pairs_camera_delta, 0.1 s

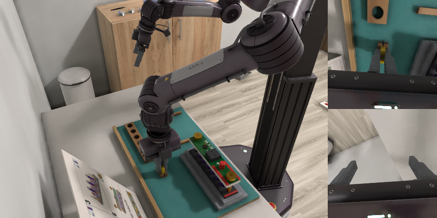R -116 -222 1213, -34 77 54, 11 60 -79, 110. L -7 178 873, 4 79 61, 90 -29 32, 8. Base. Camera 717, -3 -79 -61

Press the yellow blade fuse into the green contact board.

R: position x=+0 y=+0 z=+0 | L: position x=+0 y=-6 z=-5 rotation rx=+0.0 ry=+0.0 rz=+0.0 grip=-8 | base forward=+0 left=+0 turn_left=+0.0
